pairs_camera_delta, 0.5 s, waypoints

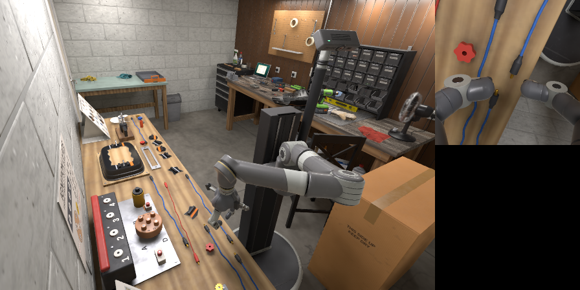R 26 321 952, -4 85 52, 69 -35 63, 28, tips 0 -27 158, 30 122 159, 0 25 160, -30 122 159. Base. Camera 867, 5 -87 -49

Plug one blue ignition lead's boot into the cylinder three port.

position x=+33 y=+75 z=+42 rotation rx=-13.6 ry=+20.8 rz=-1.5 thumb thumb_x=+0 thumb_y=+0 thumb_z=+1 index index_x=+0 index_y=+4 index_z=-4 middle middle_x=+0 middle_y=+0 middle_z=+0 ring ring_x=+0 ring_y=+4 ring_z=-4 | base forward=+0 left=+0 turn_left=+0.0
